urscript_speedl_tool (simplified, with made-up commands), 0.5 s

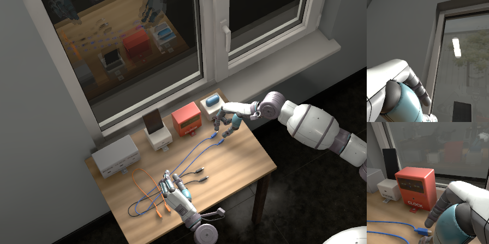R 30 1899 955, -46 78 -42, -67 -1 74, 9, tips 21 37 153, 24 79 155, 8 54 93. L -163 1804 722, -26 28 92, 68 73 -3, 8, tips 22 -38 153, 24 -78 155, 8 -55 93. Base. Camera 1946, -6 88 46, 100 7 0

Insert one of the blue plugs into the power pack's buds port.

right: speedl(in_tool([-0.004, 0.034, 0.054, 0.00, 0.00, 0.02]), a=5)
right: rq_move(236)
right: set_thumb([0.000, 0.000, 0.000])
right: set_index([0.000, 0.000, 0.000])
right: set_middle([0.000, 0.000, 0.000])
left: speedl(in_tool([0.000, 0.000, 0.000, 0.00, 0.00, 0.00]), a=5)
left: rq_move(236)
left: set_thumb([0.000, 0.000, 0.000])
left: set_index([0.000, 0.000, 0.000])
left: set_middle([0.000, 0.000, 0.000])
set_base([0.000, 0.000, 0.000])
